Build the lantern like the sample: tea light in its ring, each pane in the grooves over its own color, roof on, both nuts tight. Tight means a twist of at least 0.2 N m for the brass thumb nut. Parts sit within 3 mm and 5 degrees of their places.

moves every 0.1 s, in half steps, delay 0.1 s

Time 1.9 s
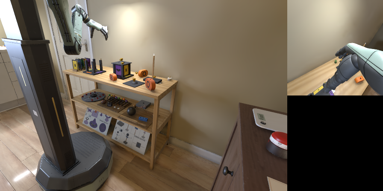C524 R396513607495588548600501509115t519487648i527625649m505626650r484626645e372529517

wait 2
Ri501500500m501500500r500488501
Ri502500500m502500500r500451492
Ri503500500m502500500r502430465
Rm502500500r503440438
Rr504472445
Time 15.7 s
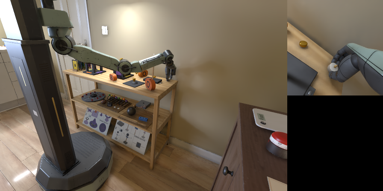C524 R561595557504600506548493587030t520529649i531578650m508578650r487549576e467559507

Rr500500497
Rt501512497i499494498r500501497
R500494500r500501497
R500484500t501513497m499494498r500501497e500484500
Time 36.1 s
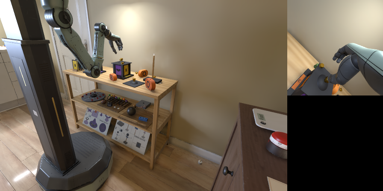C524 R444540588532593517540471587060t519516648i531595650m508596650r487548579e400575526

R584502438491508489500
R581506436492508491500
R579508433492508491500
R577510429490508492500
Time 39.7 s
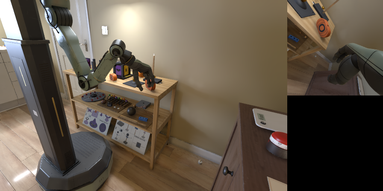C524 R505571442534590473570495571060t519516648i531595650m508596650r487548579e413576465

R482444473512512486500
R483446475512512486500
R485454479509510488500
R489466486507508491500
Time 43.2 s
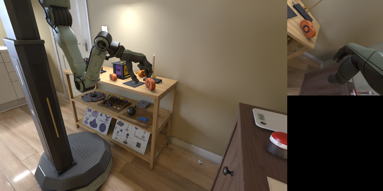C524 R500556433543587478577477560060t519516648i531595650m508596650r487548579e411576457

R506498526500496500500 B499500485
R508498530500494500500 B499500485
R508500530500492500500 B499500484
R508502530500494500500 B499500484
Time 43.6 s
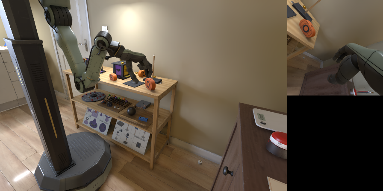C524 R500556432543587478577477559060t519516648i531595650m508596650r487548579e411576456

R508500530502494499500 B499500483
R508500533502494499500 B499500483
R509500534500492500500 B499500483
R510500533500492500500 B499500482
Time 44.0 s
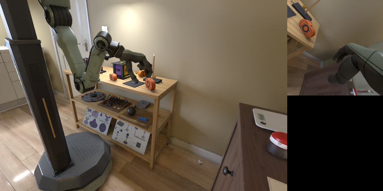C524 R500556432543587478577476559060t519516648i531595650m508596650r487548579e411577456

R510500533500494500500 B499500481
R509500534500494500500 B499500481
R511498538500492500500 B498500481
R512498540500492500500 B498500481
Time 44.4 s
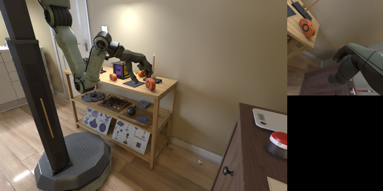C524 R500556431543587477578477558060t519516648i531595650m508596650r487548579e411577455

R511500538500492500500 B499500480
R511500538502492499500 B499500480
R512500540502492499500 B499500479
R510500541500492500500 B498500479
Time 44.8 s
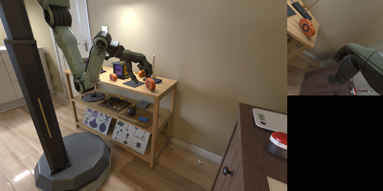C524 R500556431543587477578477558060t519516648i531595650m508596650r487548579e411577454

R510500541500490500500 B498500479
R512500540500490500500 B499500479
R513500541500492500500 B499500478
R514500543500492500500 B498500477
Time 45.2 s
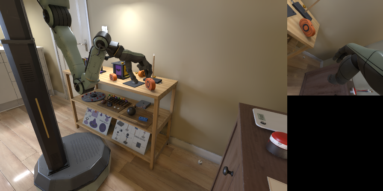C524 R500556431543587477578477559060t519516648i531595650m508596650r487548579e411578453

R512500544502492499500 B498500477
R511498542502490499500 B499500477
R513500546500490500500 B499500477
R514500547500490500500 B498500477
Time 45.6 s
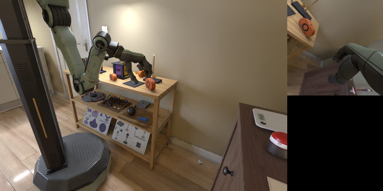C524 R500556430543587477578477558060t519516648i531595650m508596650r487548579e411578453

R514500547500490500500 B498500477
R512500544500490500500 B498500476
R513500546503492501500 B499500476
R514500547503492501500 B499500476
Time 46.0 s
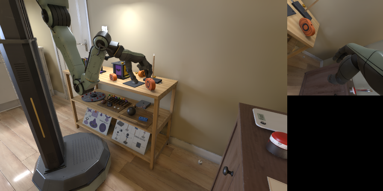C524 R500556430543587477578477558060t519516648i531595650m508596650r487548579e411578452

R514500547500490500500 B498500476
R514500547500490500500 B498500476
R511500547500490500500 B498500475
R514500547500490500500 B498500475
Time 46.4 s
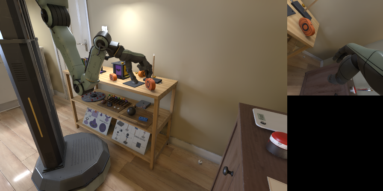C524 R500556430542588477579477558060t519516648i531595650m508596650r487548579e411578451

R515500549502490499500 B498500475
R515498549502490499500 B499500475
R513498550500490500500 B499500475
R515500549500490500500 B498500475
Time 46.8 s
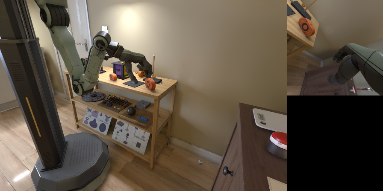C524 R500556429542588477579477557060t519516648i531595650m508596650r487548579e410578450

R515500549502488499500 B498500475
R513500550502488499500 B498500475
R513500550500490500500 B498500475
R515500549500490500500 B498500475
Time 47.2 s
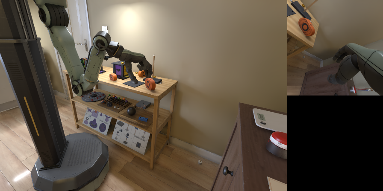C524 R500556429542588478578477558060t519516648i531595650m508596650r487548579e410579449

R515500549500490500500 B499500474
R515500549500490500500 B499500474
R515500549502490499500 B498500475
R513500550502490499500 B498500475
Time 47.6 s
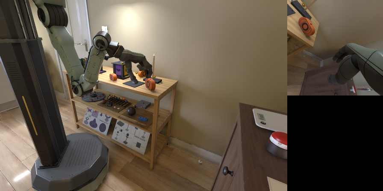C524 R500556429542588477579477557060t519516648i531595650m508596650r487548579e410579448

R513498550500488500500 B498500475
R515500549500488500500 B498500475
R515500549500490500500 B498500475
R513500550502490499500 B499500475
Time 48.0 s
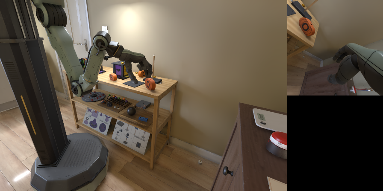C524 R500556429542588477578477558060t519516648i531595650m508596650r487548579e409579447

R513500550502490499500 B499500475
R515500549500490500500 B498500475
R515500549500490500500 B498500475
R514498547500490500500 B498500475
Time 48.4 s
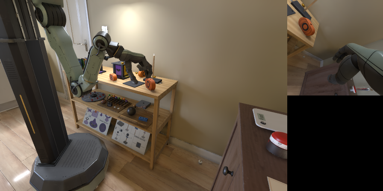C524 R500556429542588477579477557060t519516648i531595650m508596650r487548579e409579446

R515500549502490499500 B498500476
R515500549502490499500 B498500476
R513500550500490500500 B499500476
R514500547500490500500 B499500476
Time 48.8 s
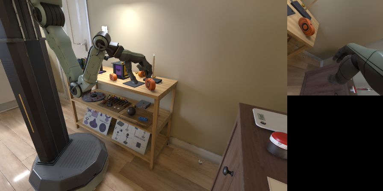C524 R500556429542588477579477557060t519516648i531595650m508596650r487548579e408579445

R514500547500490500500 B498500476
R514500547502490499500 B498500477
R513498546502490499500 B498500477
R513500546500490500500 B499500477
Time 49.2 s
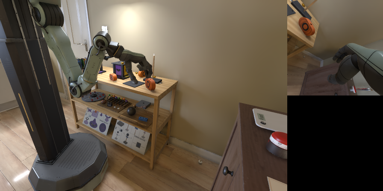C524 R500556429542588477579477557060t519516648i531595650m508596650r487548579e408579445

R513500546500490500500 B499500477
R513500546500490500500 B498500478
R513500546500490500500 B498500478
R512500544502492499500 B499500478
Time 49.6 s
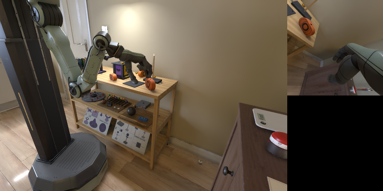C524 R500556429542588477578477558060t519516648i531595650m508596650r487548579e407579444

R514500543502492499500 B499500478
R514500543500490500500 B498500479
R511500542500490500500 B498500479
R511498542500492500500 B499500479
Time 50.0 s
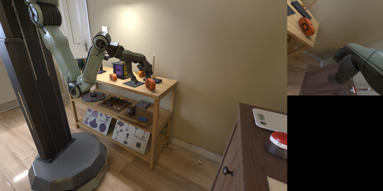C524 R500556429542588477578477558060t519516648i531595650m508596650r487548579e407579443

R513500541502492499500 B499500480
R514500540502492499500 B499500481
R512500540500492500500 B498500481
R509498539500492500500 B498500481
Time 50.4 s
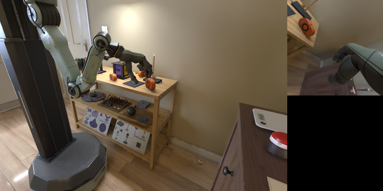C524 R500556430543588478578477558060t519516648i531595650m508596650r487548579e406579443

R509500539500492500500 B499500481
R511500538500492500500 B499500481
R512500537500492500500 B499500482
R512500537502492499500 B499500483
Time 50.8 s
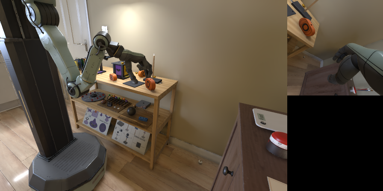C524 R500556430542588477578477558060t519516648i531595650m508596650r487548579e406578442

R510500536502492499500 B499500483
R509500534500492500500 B499500483
R509500532500492500500 B499500484
R510500533500494500500 B499500485
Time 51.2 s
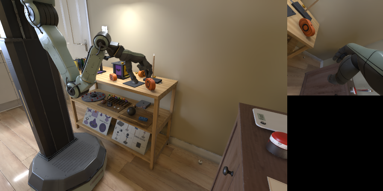C524 R500556430543588478578477558060t519516648i531595650m508596650r487548579e406578442

R510500533500494500500 B499500485
R508500530500494500500 B499500485
R507500528502494499500 B499500486
R507500528502494499500 B499500487
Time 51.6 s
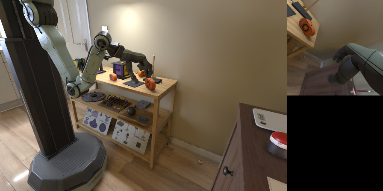C524 R500556431542588477578477558060t519516648i531595650m508596650r487548579e406578441

R507500528500494500500 B499500487
R507500528500494500500 B499500487
R508500525500494500500 B499500488
R507500524500494500500 B499500488
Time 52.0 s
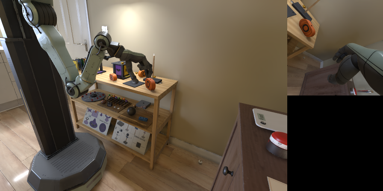C524 R500556431543588478578477559060t519516648i531595650m508596650r487548579e405578441

R505500525500494500500 B499500489
R505500525 B499500490
R506500522500496500500 B499500490
R505500520500496500500 B499500490
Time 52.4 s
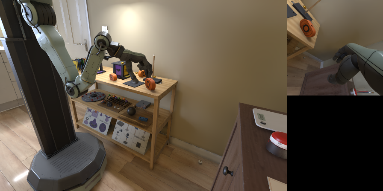C524 R500556432543588478577477559060t519516648i531595650m508596650r487548579e405578441

R507500519502496499500 B500500491
R507498519502496499500 B500500492
R506500518500496500500 B500500492
R503500517500496500500 B499500493
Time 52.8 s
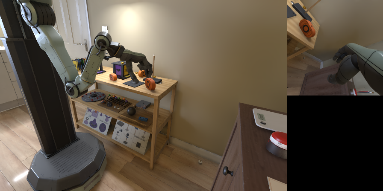C524 R500556432543588478577477559060t519516648i531595650m508596650r487548579e405578441

R503498517500496500500 B499500494
R505498516 B499500494
R505500513500498500500 B500500494
R503500510500498500500 B500500495
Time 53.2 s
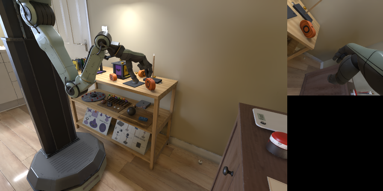C524 R500556433543588478577477559060t519516648i531595650m508596650r487548579e404578441

R503500510500498500500 B500500496
R502500511500498500500 B500500496
R502500511500498500500 B500500497
R502500508500498500500 B500500498
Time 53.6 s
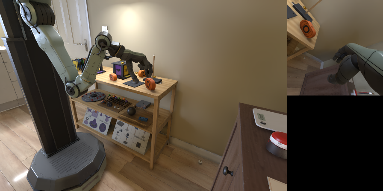C524 R501556433543588478577477560060t519516648i531595650m508596650r487548579e405578441

R501500506 B500500498
R500500504
R500500504500498500500
hold
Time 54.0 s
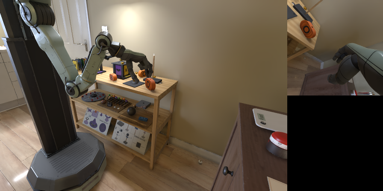C524 R501556434543588478577477560060t519516648i531595650m508596650r487548579e405578441

R502500503
hold
hold
hold
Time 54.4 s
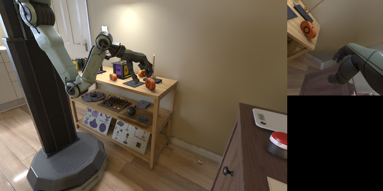C524 R501556435543588479576477560060t519516648i531595650m508596650r487548579e405577442

B501500500
B506500500
B514500500
B523500500
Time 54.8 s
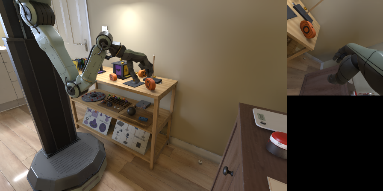C524 R502555434543587478576477560060t519516648i531595650m508596650r487548579e405577441

B530500500
B537500500
B543500500
B548500500
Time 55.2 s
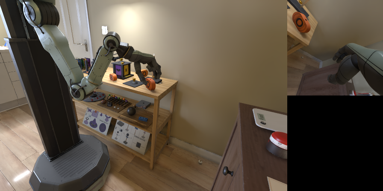C524 R513556425543588478576477560060t519516648i531595650m508596650r487548579e415577433

B552500500
B557500500
B560500500
B561500500
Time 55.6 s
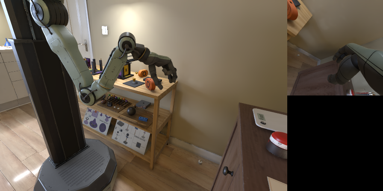C524 R532556410543588479576477560060t519516648i531595650m508596650r487548579e433577419

B562500500
B562500500
B561500500
B559500499
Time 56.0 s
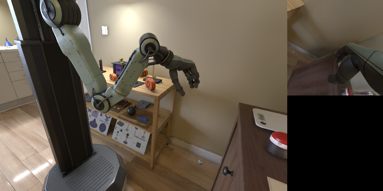C524 R554556393543588479576477560060t519516648i531595650m508596650r487548579e455577403

B556500499
B551500500
B546500500
B541500500
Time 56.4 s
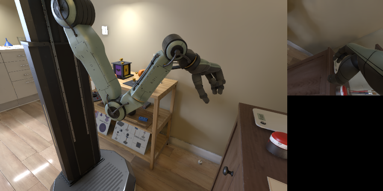C524 R573556378543588479576477560060t519516648i531595650m508596650r487548579e475577387

B534500500
B527500500
B520500500
B512500500
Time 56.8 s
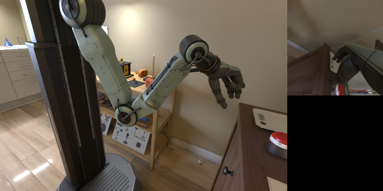C524 R584556370543588479576477560060t519516648i531595650m508596650r487548579e487577378

hold
B503500504
B506500511
B511500519
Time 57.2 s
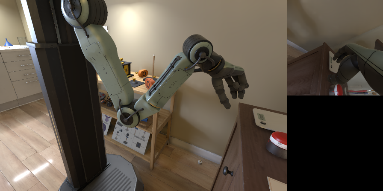C524 R586556370544588479576477561060t519516648i531595650m508596650r487548579e490577376

B515500526
R503502501 B519501533
B523501539
R499500503 B526501543
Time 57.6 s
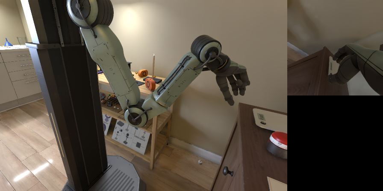C524 R595556379545588483570477567060t519516648i531595650m508596650r487548579e497577377

B529501549
B532502555
R501500502 B535502559
B537502560
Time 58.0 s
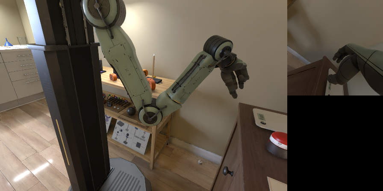C524 R607556397547588490559477578060t519516648i531595650m508596650r487548579e510578379

B538502563
B539502566
B540503567
B540503567
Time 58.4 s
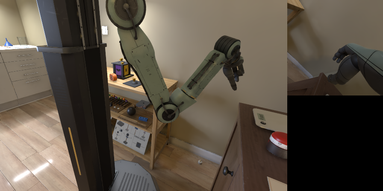C524 R619556422548588499543477588060t519516648i531595650m508596650r487548579e527578386

B539503565
B538502563
B537502561
B535502560
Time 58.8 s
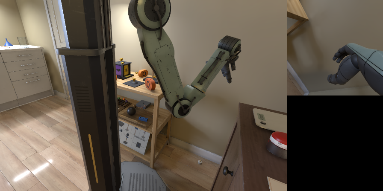C524 R626556450547588509524477594060t519516648i531595650m508596650r487548579e543577396

B533502557
B531502551
B528502545
B524501539
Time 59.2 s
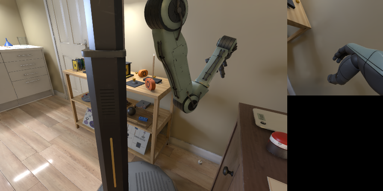C524 R627556474545588517508477597060t519516648i531595650m508596650r487548579e555577407

B520501533
R499498498 B516501528
B512501522
B508501514
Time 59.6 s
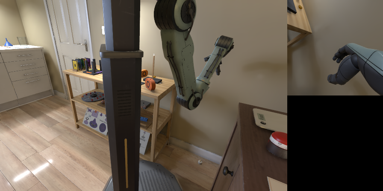C524 R626556488543588521498477597060t519516648i531595650m508596650r487548579e562577415

R501500497 B504501507
hold
hold
hold
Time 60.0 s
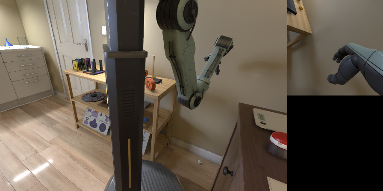C524 R626556490543588522497477597060t519516648i531595650m508596650r487548579e563577416

hold
hold
hold
hold
R500502500
